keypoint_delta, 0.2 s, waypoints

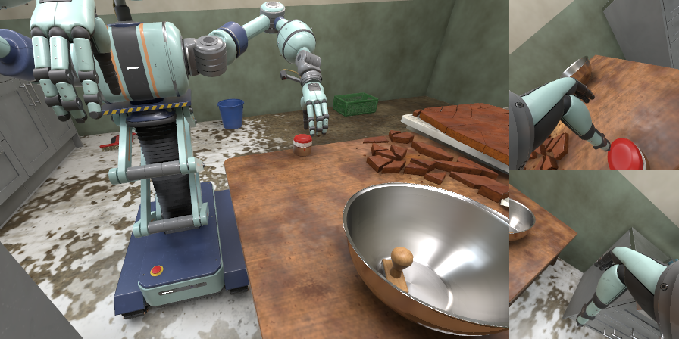R -215 83 343, 0 100 0, 21 0 -98, 96, tips 15 -12 123, 21 106 124, 4 106 125, -13 107 122. L 156 293 700, 1 98 -20, -3 21 98, 90, tips 15 5 125, 21 -99 126, 4 -99 125, -12 -99 122. Camera 1007, -2 53 85, 100 5 0

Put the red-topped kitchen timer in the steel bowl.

R500500500500500500500500500 L494516544500498498499501506i500500500m500500500r500500500
